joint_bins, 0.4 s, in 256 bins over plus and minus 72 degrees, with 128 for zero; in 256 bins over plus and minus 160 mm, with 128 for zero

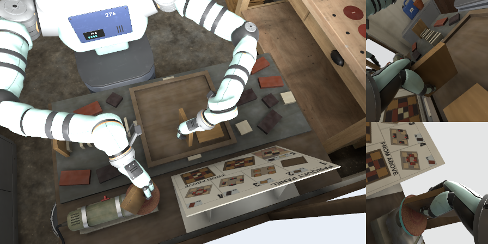R joints 93 36 -72 81 65 -71 71, 657 -9 177, 30 -6 -95, 89 39 26, 9, tips 9 28 104, 20 47 105, 5 51 106. L joints 68 61 -56 92 133 -79 -31, 505 170 88, -1 -1 -100, 2 100 -1, 9, tips 12 -25 105, 21 -47 106, 5 -46 106. Torso joints 235. Base. Camera 779 40 861, -38 16 -91, 32 95 3

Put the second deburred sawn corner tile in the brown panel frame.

130 129 129 128 132 126 126 0 128 128 128 128 128 128 128 128 128 128 128 128 129 128 128 128 0 128 128 128 128 128 128 128 128 128 128 128 128 128
